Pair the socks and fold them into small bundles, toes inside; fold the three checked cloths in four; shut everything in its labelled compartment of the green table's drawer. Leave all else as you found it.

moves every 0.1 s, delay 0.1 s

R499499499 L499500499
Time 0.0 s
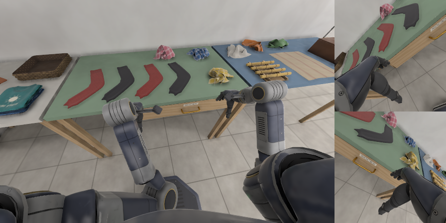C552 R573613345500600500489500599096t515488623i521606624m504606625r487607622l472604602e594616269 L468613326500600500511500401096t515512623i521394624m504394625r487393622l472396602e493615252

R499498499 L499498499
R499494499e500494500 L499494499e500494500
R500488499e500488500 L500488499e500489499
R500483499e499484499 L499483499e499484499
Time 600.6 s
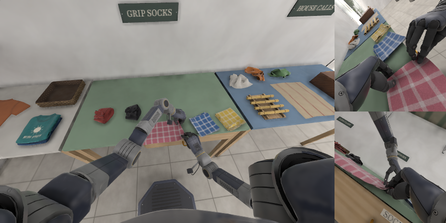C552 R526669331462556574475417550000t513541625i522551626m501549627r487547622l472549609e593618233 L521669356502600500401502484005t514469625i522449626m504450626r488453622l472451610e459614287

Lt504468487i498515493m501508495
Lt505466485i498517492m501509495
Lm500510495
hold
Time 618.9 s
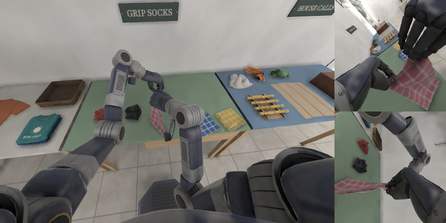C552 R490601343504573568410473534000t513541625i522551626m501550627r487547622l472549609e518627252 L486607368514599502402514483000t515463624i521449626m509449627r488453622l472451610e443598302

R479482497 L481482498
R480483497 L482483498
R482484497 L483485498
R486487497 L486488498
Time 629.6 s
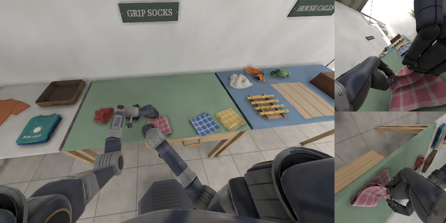C552 R480658337531559575412547499000t513542624i522551626m501550627r487547622l472549609e535633246 L481660362551585513418553478000t515463624i521449626m509449627r488453622l472451610e441622278

hold
hold
R502498500500500501500 L503499499
R504497500500501502500 L505498500500500501500
R507496500500501503500 L508498500499500503500
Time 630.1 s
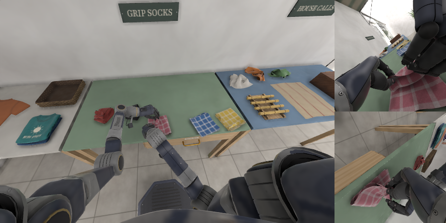C552 R480657337530559575411546500000t513542624i522551626m501550627r487547622l472549609e536633246 L482660362551585513418553478000t515463624i521449626m509449627r488453622l472451610e442622278

R508496500500501504500 L510497501499500504500
R509496500500501505500 L512497501499500504500
R509495500500501506500 L512497500499500503500
R509495500500502505500 L511498500500500503500
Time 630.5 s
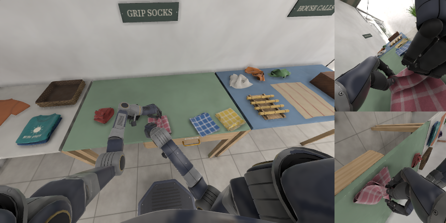C552 R483656337527561574408540501000t513542624i522551626m501550627r487547622l472549609e539633246 L486659362546588511415548478000t515463624i521449626m509449627r488453622l472451610e443622278

R509495500500502505500 L511498501500500504500
R509495500500501505500 L511498501499500504500
R508496500500501505500 L510497500499500503500
R507496500500501504500 L509498500500500502500
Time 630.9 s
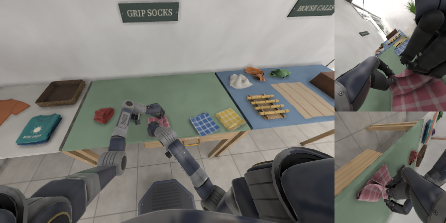C552 R487654338524564573405532503000t513542624i522551626m501550627r487547622l472549609e545634246 L491659363541591510412542477000t515463624i521449626m509449627r488453622l472451610e444622279

R505497500500501503500 L506498500500500502500
L503499500
hold
hold
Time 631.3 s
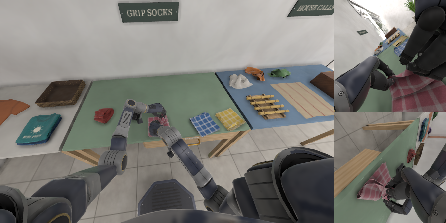C552 R488653338522565573404529504000t513542624i522551626m501550627r487547622l472549609e548634246 L493658363539591510411540477000t515463624i521449626m509449627r488453622l472451610e445622280

hold
hold
R498500498500499498500 L497498498500500499500
R495500498500499495500 L493498498501500497500
R491501498500498493500 L489498498502500495500
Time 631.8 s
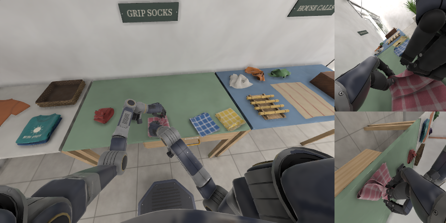C552 R488653338523564573405531503000t513542624i522551626m501550627r487547622l472549609e547634246 L492658363540591510412542477000t515463624i521449626m509449627r488453622l472451610e445622279

R489503498500497491500 L487498498502500494500
R488503498501497490500 L486498497502500493500
R488504497501498491500 L486499497501500493500
R488506497500498492500 L487501497501500494500
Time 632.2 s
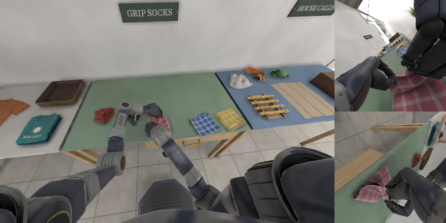C552 R483654338529560574410543500000t513542624i522551626m501550627r487547622l472549609e539633246 L486657363549586513416551478000t515463624i521449626m509449627r488453622l472451610e443622278

R488507497500498492500 L488503497501500495500
R488507498500499493500 L487505498501500494500
R489508498500499493500e482495499 L488505498502501494500
R490509498500499494500e485496498 L489505498502500496500
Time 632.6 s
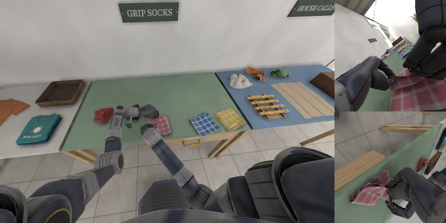C552 R478658337534557575416554498000t513542624i522551626m501550627r487547622l472549609e532632247 L481659362557581514421558479000t515463624i521449626m509449627r488453622l472451610e441622279

R490509497500499496500 L490506497501500497500
R491508498501499497500 L491508498501500497500
R492508498501499497500 L492508499501500497500
R494507498500499497500 L494508498
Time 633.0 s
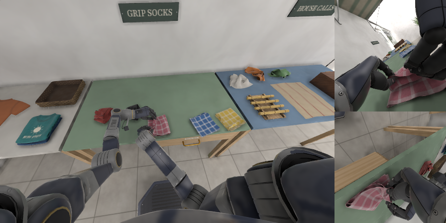C552 R474662337537554576420559497000t513542624i522551626m501550627r487547622l472549609e527630246 L477662362561578516425563481000t515463624i521449626m509449627r488453622l472451610e439621280

R496506499 L496506498500500499500
R498503499500500499500
L500500499
hold
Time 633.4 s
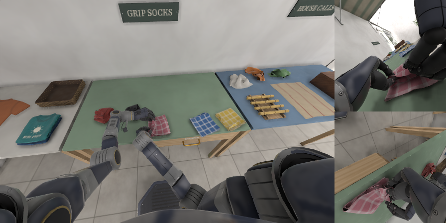C552 R472664336538553576421562497000t513542624i522551626m501550627r487547622l472549609e525630247 L475664361562577516426564481000t515463624i521449626m509449627r488453622l472451610e438620281

hold
R505496499500500502500 L505497499500500502500
R509491500500500504500 L508493500500500503500
R514486500500501506500 L513489500499500504500
R517483501500502508500 L515487501498500506500
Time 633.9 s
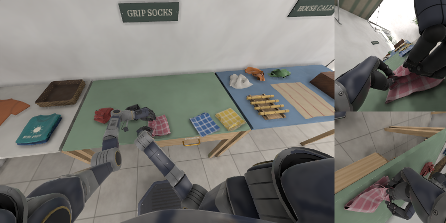C552 R474662336537554576419559497000t513542624i522551626m501550627r487547622l472549609e527630246 L477663361560578515424562481000t515463624i521449626m509449627r488453622l472451610e439621280

R519483501500502508500 L517486501498500507500
R521483502500502508500 L517486501499500507500
R521484502500502509500 L517486501499500507500
R521484502500503511500 L517487501498500507500
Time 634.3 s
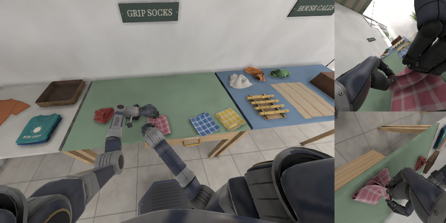C552 R481655337532558575413549499000t513542624i522551626m501550627r487547622l472549609e534632246 L483658362552584513419554479000t515463624i521449626m509449627r488453622l472451610e442622278

R522484502500504512500 L517487501498500508500
R523484502500504513500 L517486501498500508500
R523484502501505514500 L517486501498500508500
R523485502501505514500 L517487502498500509500
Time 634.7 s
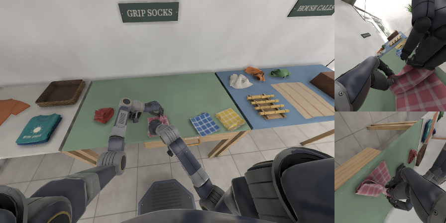C552 R490648338524563573405532504000t513542624i522551626m501550627r487547622l472549609e545634246 L490652363542590510413543478000t515463624i521449626m509449627r488453622l472451610e444622279

R523487502500505513500 L518488502498500509500
R523489502500505513500 L518490501498500508500
R523492502501505513500e539494498 L517493501498500508500
R523495502501505513500 L517496501498500508500
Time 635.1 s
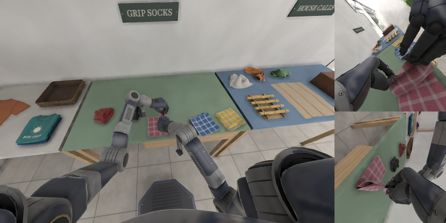C552 R500643339516567572401512511000t513542624i522551626m501550627r487547622l472549609e559633245 L497648364530595507408531477000t515463624i521449626m509449627r488453622l472451610e446619283

R522499502500507513500 L518498501499500506500
R522502501499508512500t506533483 L518501501499500504500
R520503501499508512500 L517502502
R520505501499509512500 L517503502500500502500
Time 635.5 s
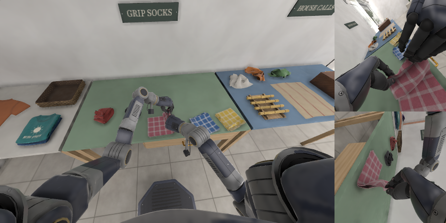C552 R509642340510570571403493521000t513542624i522551626m501550627r487547622l472549609e575629242 L504647365520598505405521476000t515463624i521449626m509449627r488453622l472451610e449616286

R521507501499509511500 L517504502500500503500
R521507501499508511500 L518506501500500503500
R520508502499508511500 L518506501500499503500
R520508502499508511500 L518507501499499503500
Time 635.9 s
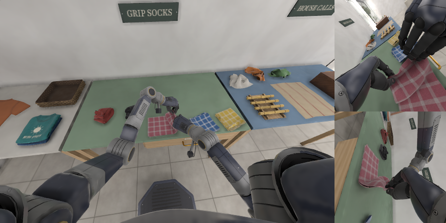C552 R518645341506572569409476534000t513542624i522551626m501550627r487547622l472549609e583625236 L512650366517599504405517476000t515463624i521449626m509449627r488453622l472451610e453614289

R519510501500507510500 L517507502500500502500
R519511501501506508500 L517509502500500501500
R519513501501506508500 L517511501500500501500
R519515501501505508500 L517512501500500501500
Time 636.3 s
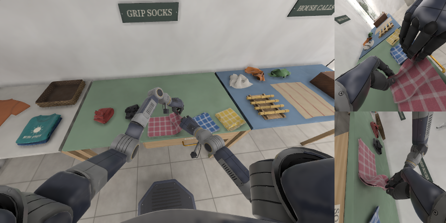C552 R527650342503573568418463543000t513542624i522551626m501550627r487547622l472549609e588621231 L520654367513599503404513475000t515463624i521449626m509449627r488453622l472451610e458610291

R518516501501505507500 L516513501500500501500
R517516501501505506500 L515514501500500501500
R514514500501504505500 L512512501500500501500
R510510499501503504500 L509508501
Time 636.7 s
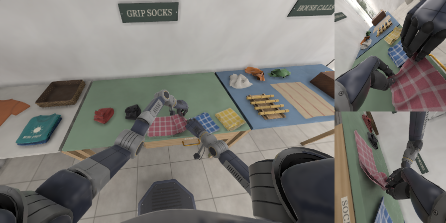C552 R535657343500573569426453549000t513542624i522551626m501550627r487547622l472549609e594616231 L527660367511599502404511475000t515463624i521449626m509449627r488453622l472451610e463606294

R505505499 L504504500
L500500499501500500500
hold
hold
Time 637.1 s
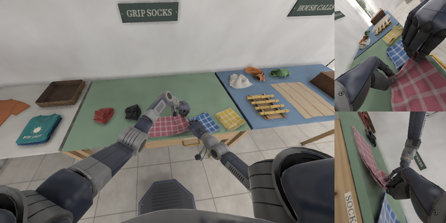C552 R538660344499572570429450550000t513542624i522551626m501550627r487547622l472549609e597614232 L530662368510599502404511475000t515463624i521449626m509449627r488453622l472451610e465603295

L499499499
hold
R498499498 L498498499
R494497497500499498500 L494496498
R489494496500497495500 L490495497
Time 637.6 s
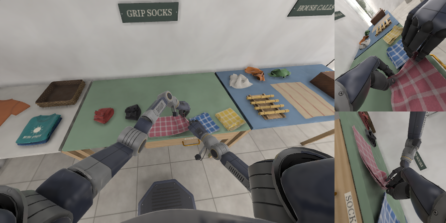C552 R538660344499572570429450550000t513542624i522551626m501550627r487547622l472549609e596615232 L530662368510599502404511475000t515463624i521449626m509449627r488453622l472451610e465604295

R485492495499495493500 L486493496501500499500
R482491494499494492500 L484492496501500498500
R481491494499494491500 L483492496500500498500
R480491495499494490500 L483492496500500498500
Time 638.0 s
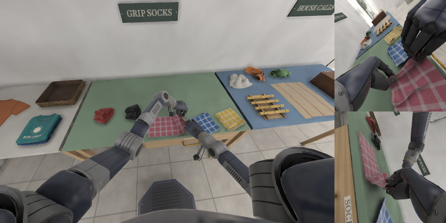C552 R532657342501572569422458546000t513542624i522551626m501550627r487547622l472549609e593617231 L525660367512599503404512475000t515463624i521449626m509449627r488453622l472451610e461609292

R480491495499494490500 L483493496500500498500
R480492495499493490500 L483494496500500498500
R480492495500493490500 L484494497501500497500
R480492495501493490500 L484495497501500497500
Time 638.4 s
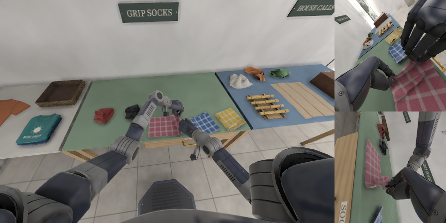C552 R524653341505573568412471538000t513542624i522551626m501550627r487547622l472549609e587622232 L518657366515599504404515475000t515463624i521449626m509449627r488453622l472451610e457613289

R479493495501492490500 L484495496
R479493495501492490500 L484496496500500497500
R479493495501492489500 L484496496501500497500
R479494496501492489500 L484497497501500497500
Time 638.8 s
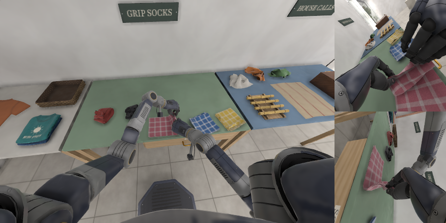C552 R515651339509571570405485527000t513542624i522551626m501550627r487547622l472549609e582625237 L512655365519598505405519475000t515463624i521449626m509449627r488453622l472451610e453616286

R479496496501492490500 L485497497500501497500
R479497496501493489500 L485499496501501497500e490503497
R479499496500494488500 L484500497502500495500e489505494
R478501496499495489500 L484502496501500493500
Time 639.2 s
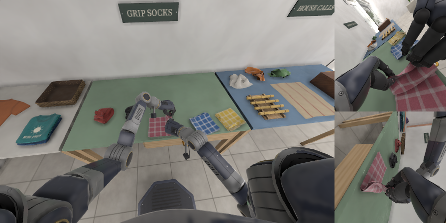C552 R506649338512568572401501516000t513542624i522551626m501550627r487547622l472549609e574629242 L506654364523597506406524476000t515463624i521449626m509449627r488453622l472451610e449618284

R478503496499496489500 L484503496501500493500
R479504497500496488500 L484504497502500493500
R479505497500495488500 L484505497502500493500
R481505497500496490500 L486506497502500494500
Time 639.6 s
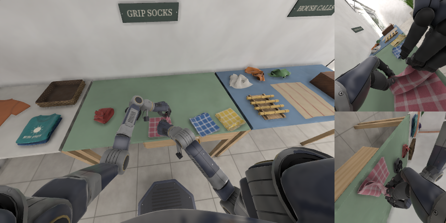C552 R497650337519566573402518509000t513542624i522551626m501550627r487547622l472549609e561633245 L499656363533594508409534477000t515463624i521449626m509449627r488453622l472451610e446621280

R485505497500497492500 L489505497501500495500
R491504498499498494500 L493502498501500497500
hold
R500500499 L500500499
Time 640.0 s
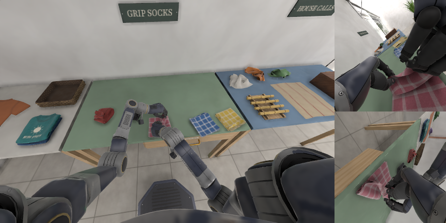C552 R491652337524564573405531504000t512542624i522551626m501550627r487547622l472549609e551634246 L494658362540591510412542477000t515463624i521449626m509449627r488453622l472451610e445622278

hold
hold
R499500499501499499500 L501500499t504469485i498519491m496512493r500499500l500499500
R498501499501499498500 L501500500499500501500t502481493i499506498m496504496r499493500l500495500
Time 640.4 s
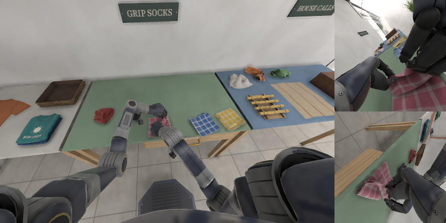C552 R491653337524564573405531503000t512542624i522551626m501550627r487547622l472549609e550634246 L494658362540591511412542477000t515463624i521449626m509449627r488453622l472451610e445622278

R497501498500499498500 L502500500t501500499i500493500m498491498r500487501l499487501
R497501498 L502499500500501501500t501510500i500486500m501485498r500486500l499483500
R497501498500499498500 L502499499500501501500t501512501i500485500m500486499l500486500
R497501499 L502499499i500489499r500492499l501493499
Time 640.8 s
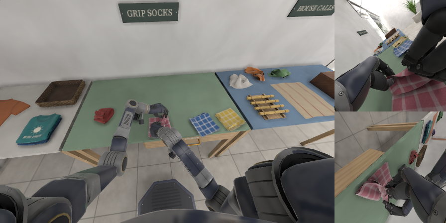C552 R490653337524563573406534502000t512542624i522551626m501550627r487547622l472549609e549634246 L495658362539592509411540477007t515464624i521443626m504441625r487441622l471439610e445622279

R497501499500499498500 L502500499500500502500t500504500i500497499m500498500l501497499
R498501499500499498500 L502500500
R498501499500500498500 L502499500500501501500t500499500
R498501499500500498500 L502499499500501501500
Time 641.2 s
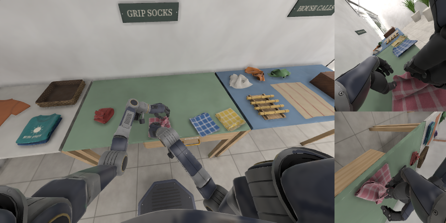C552 R489654337525562574407537501000t512542624i522551626m501550627r487547622l472549609e547634246 L495658362537592509410538478025t515473624i521433625m504433625r487434621l472432609e445622280

hold
L500500499
hold
hold
R497501498500499498500 L501497499499500503500t500505500i500496500m500496500r500496500l500495500
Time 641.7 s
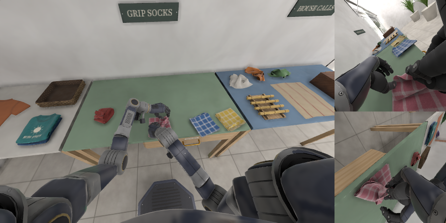C552 R488654336526562574408538501000t512542624i522551626m501550627r487547622l472549609e546634247 L496658363537593509410538478024t515472625i521433625m504434625r487433621l472431609e445621280

R494502498501499496500 L502496500499501505500t500513500i500488500m500487500r500489500l500487500
R492502498501499496500 L502496500499501506500t500521500i500480500m500481500r500485501l500480500
R492502498500499496500 L502497500499501506500t500525500i500476500m500477500r500479501l500480498
R493503498500499496500 L502496500499501506500t500521500i500480500m500481500r500483500l501485497
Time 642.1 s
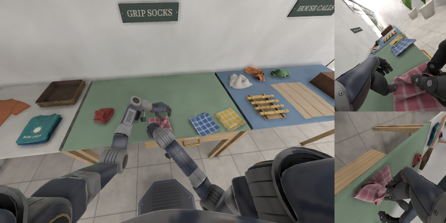C552 R486655336528560574409542500000t512542624i522551626m501550627r487547622l472549609e544634247 L496657363531595507408532479048t515484625i521422625m504421625r487423622l472418609e445620281

R493502499500499496500 L502496500498500506500m500487500r500484499
R493503498500499496500 L502497499498500506500m500494500r500491499l500496498
R493503498500500496500 L501497499499501506500m500498500l499497499
R494503498500500496500 L501497500499501506500
